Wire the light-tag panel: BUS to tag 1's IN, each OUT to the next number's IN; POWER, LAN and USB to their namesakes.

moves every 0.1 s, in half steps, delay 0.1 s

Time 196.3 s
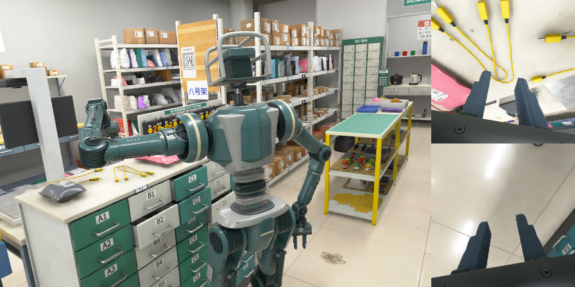C514 R592735617500600500400500494034e618610621 L380582587501590543400500503032e397561497

L515512501498570501500
L515512500496568501500
L515514500496570501500
L512512498499570503500e493472530
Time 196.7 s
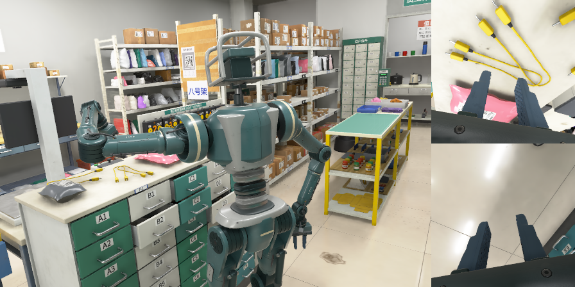C514 R592735617500600500400500494034e618610621 L383585587521592533416500554032e395558502

L512512498499570503500e491472532
L510510497499570503500
L510516497499568503500
L508514498499568504500
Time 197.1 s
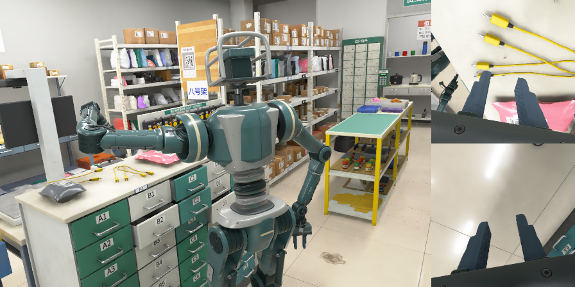C514 R592735617500600500400500494034e618610621 L386588587534593517455500589032e393553509

L508512498499570504500
L508514498501570504500
L505516496501570504500e496486533
L503514497501568504500e498488526
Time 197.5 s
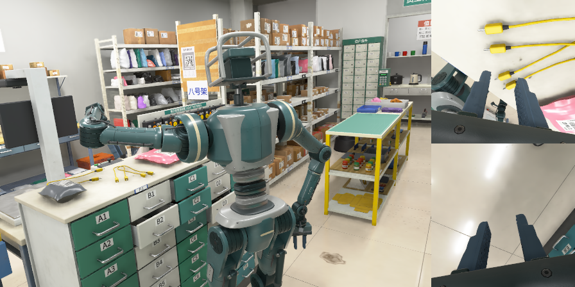C514 R592735617500600500400500494034e618610621 L388591587534594498507500600032e391551517

L504514499503568503500e498490526
L504518499503570501500
L501518497503570501500
L502520499503568503500
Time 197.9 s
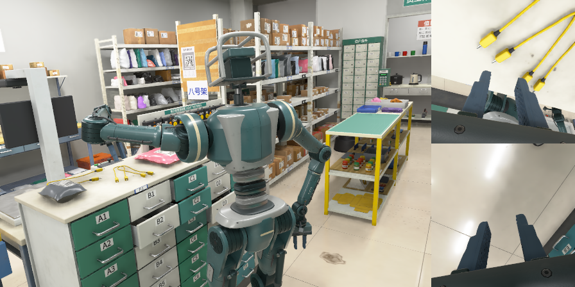C514 R592735617500600500400500494034e618610621 L389594586526595482557500582032e391548523

L502522499503566503500
L502524499503562501500e500498506
L500524500502542499500
L501522502502522499500
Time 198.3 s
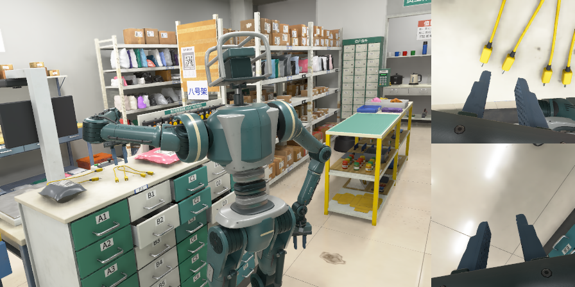C514 R592735617500600500400500494034e618610621 L389599586513596474590500545032e390549526

L500516500
L500506500500502500500
L500500500
hold
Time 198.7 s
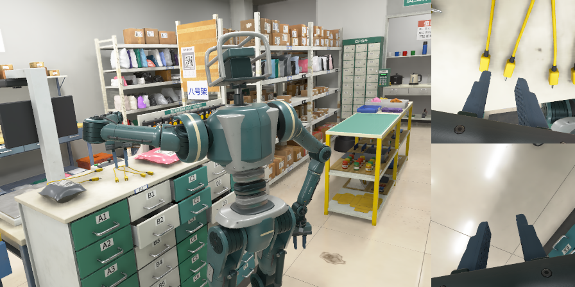C514 R592735617500600500400500494034e618610621 L389603586510596473594500535032e390549526

L502502499502500499496
L508514493503498501500
L515528489503498501495
L517540488503500501500
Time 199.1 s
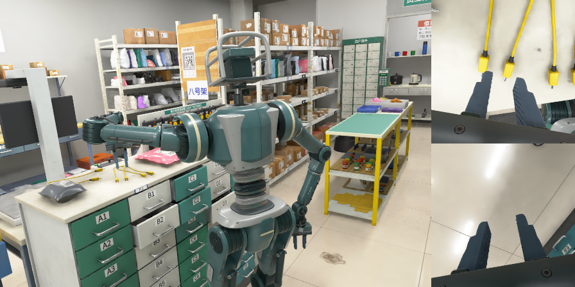C514 R592735617500600500400500494034e618610621 L390604586510596474593500536028e390550525

L513546489503498501500
L508538493
L503526497502500499500
L500514500
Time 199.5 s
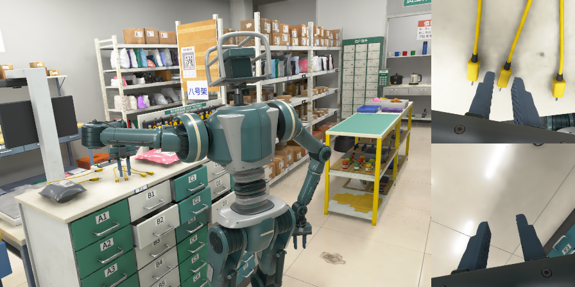C514 R592735617500600500400500494034e618610621 L393613583509597475593500536023e390553522

hold
hold
L500498500500500500477
hold
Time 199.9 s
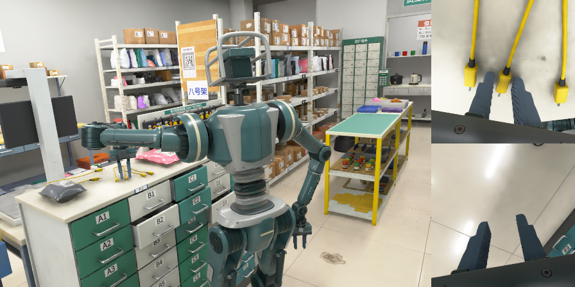C514 R592735617500600500400500494034e618610621 L393615583509597476593500536023e390554522

L500500500
hold
hold
hold
L501482504500496500500
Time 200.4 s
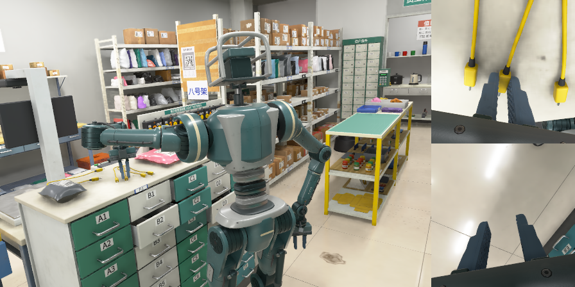C514 R592735617500600500400500494034e618610621 L393614583509597476593500536013e390554522

L506464513500490500500
L516466531498480501500e500478527
L524476549498468501500e500476546
L530488562500462500500e501482554
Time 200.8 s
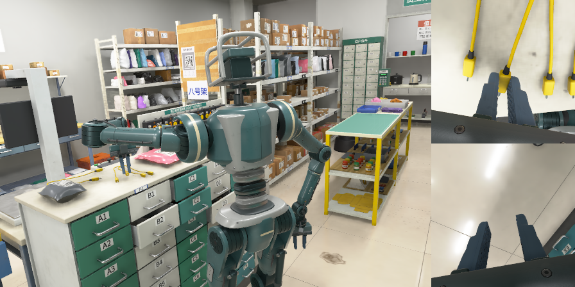C514 R592735617500600500400500494034e618610621 L394609587511597477590500544013e390551524

L531500564500460500500e502488552
L528514554500464500500
L522526543500470500500
L512530525500482500500
